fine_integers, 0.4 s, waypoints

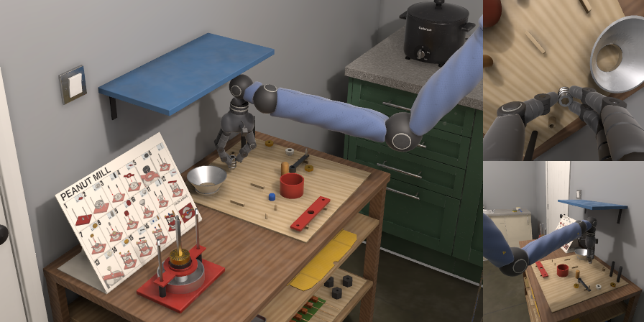R 760 -734 877, 9 -8 -99, 99 -9 9, 18, tips 0 -21 176, 15 19 178, -15 20 178. Base. Camera 1410 1323 2129, -27 -82 -51, -95 32 -1
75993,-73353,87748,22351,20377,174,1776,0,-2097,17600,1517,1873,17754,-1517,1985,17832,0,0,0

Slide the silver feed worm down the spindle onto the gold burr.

74126,-63228,89748,19584,18847,564,253,0,-780,17122,1517,1037,17473,-1517,736,17432,1,-11,-8
